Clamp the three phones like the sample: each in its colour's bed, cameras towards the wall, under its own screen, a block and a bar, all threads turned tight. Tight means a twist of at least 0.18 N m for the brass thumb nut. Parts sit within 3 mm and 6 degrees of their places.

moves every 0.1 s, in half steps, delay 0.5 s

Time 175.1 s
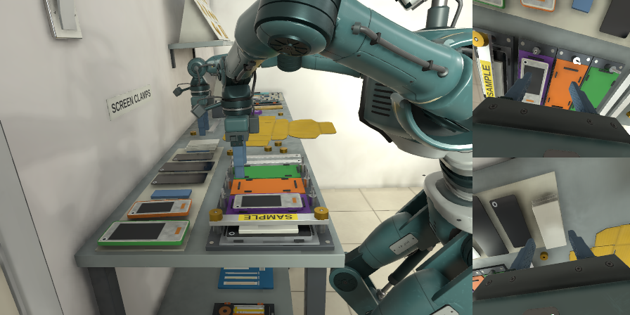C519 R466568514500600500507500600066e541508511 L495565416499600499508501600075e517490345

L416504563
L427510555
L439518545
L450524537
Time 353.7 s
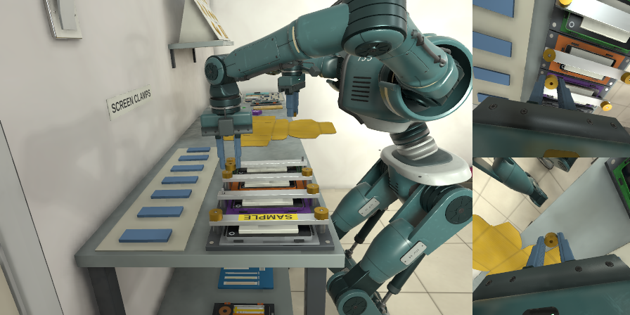C519 R541556504500600501453501412025e532517576 L491565415500600500600500507024e549494372

R493500391498396499500e495488396
R493504395497400501500
R495524410497414501500
R496544428498432499500
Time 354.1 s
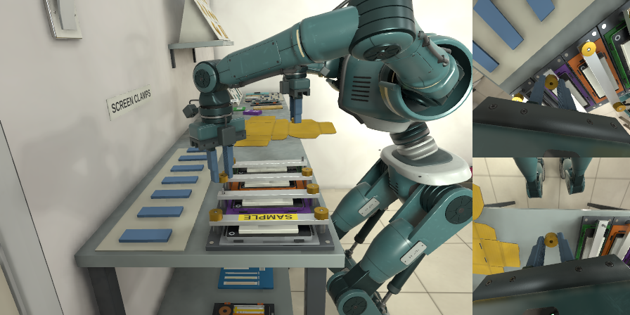C519 R540556478500600500535500406025e521513546 L487568405501600500581499559024e550496370

R498556461498462499500
R497554487499486502500
R497534501
R499512502
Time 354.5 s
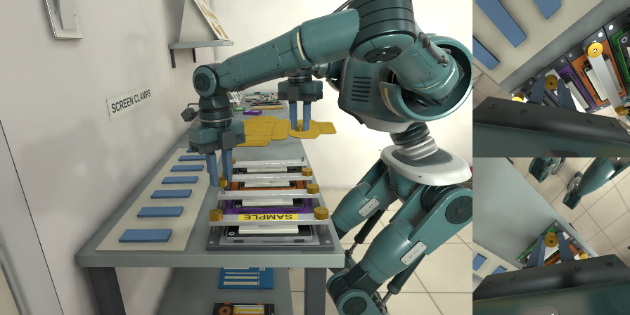C519 R539557455500600500589500454025e521513525 L486568404500600500581500559024e550496370

hold
hold
hold
hold
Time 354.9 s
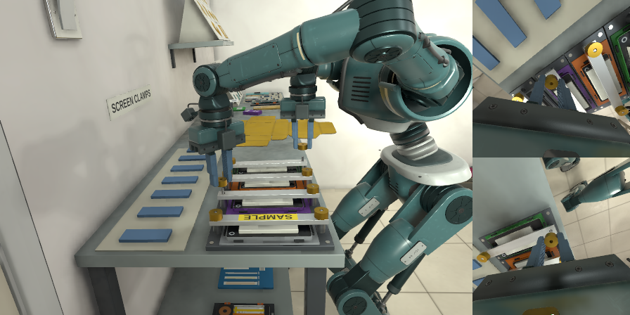C519 R538568448500600500597500477025e521519521 L486568404500600500581500559024e550496370

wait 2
R500502500 L502500501
R502506501 L504504502
R502508501 L504506502
R500510500 L503508499
R500508500500508500500 L501508498501508498500
R500506500500522500500 L500508500501522498500
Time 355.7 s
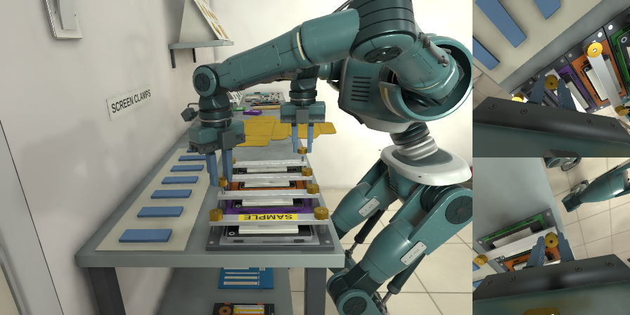C519 R538568448500600500597500477025e521519521 L487568404500600500581500559024e550496370

R500506500500532500500 L500506500500532500500
R500506500500534500500 L500504500499534502500
R500506500500528500500 L500504500500526500500
R500506500 L500506500500514500500
